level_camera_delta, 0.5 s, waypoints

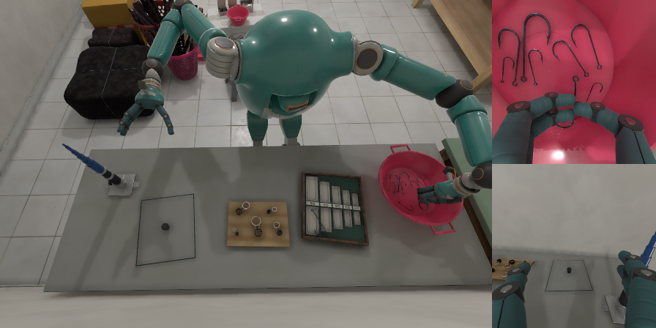R -323 581 404, 4 14 -99, -99 -12 -6, 126, tips 0 -75 146, 12 74 147, -12 74 147. L 659 798 233, -2 100 0, 97 2 -24, 0, tips 0 8 129, 12 -6 130, -12 -6 130. Base. Camera 1567, -1 90 44, 100 1 0

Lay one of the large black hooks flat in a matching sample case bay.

R500500500i500500500m500500500 L329436470471496493500t500498499i500502499m500502499 B500500500
